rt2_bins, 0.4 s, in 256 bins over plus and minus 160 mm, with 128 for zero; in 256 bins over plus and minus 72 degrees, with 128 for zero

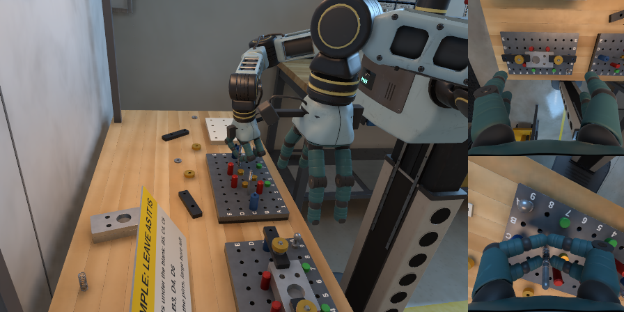R 384 -120 42, -13 -6 -99, -40 92 0, 0, tips 19 -5 109, 19 8 108, -19 12 110, -19 -12 109. L 402 301 251, 0 0 -100, 0 -100 0, 112, tips 19 66 131, 19 -66 131, -19 -66 131, -19 66 131. Base. Camera 605 666 516, -20 -84 -50, -98 18 9

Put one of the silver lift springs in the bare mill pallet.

0 128 128 127 128 128 128 215 128 119 128 128 136 129 128 133 129 128 121 129 128 128 128 128 128 128 0 128 128 128 128 128 128 128 128 128 128 128 128 128 128 128
